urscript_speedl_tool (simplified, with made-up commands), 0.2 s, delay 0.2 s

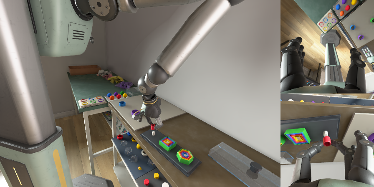R 81 366 519, 20 95 23, -63 -5 77, 13, tips 0 -17 144, 23 79 145, 0 14 146, -23 78 145. L -377 -6 885, 0 100 0, 97 0 -24, 126, tips 0 76 145, 23 -74 147, 0 -74 147, -23 -74 147. Camera 435, 2 36 93, 100 -4 0

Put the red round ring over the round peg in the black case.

right: speedl(in_tool([-0.006, -0.009, 0.026, 0.03, 0.08, 0.03]), a=5)
right: rq_move(255)
right: set_thumb([0.000, 0.000, 0.000])
right: set_index([0.000, 0.000, 0.000])
right: set_middle([0.000, 0.000, 0.000])
right: set_ring([0.000, 0.000, 0.000])
left: speedl(in_tool([0.000, 0.000, 0.000, 0.00, 0.00, 0.00]), a=5)
left: rq_move(0)
left: set_thumb([0.000, 0.000, 0.000])
left: set_index([0.000, 0.000, 0.000])
left: set_middle([0.000, 0.000, 0.000])
left: set_ring([0.000, 0.000, 0.000])
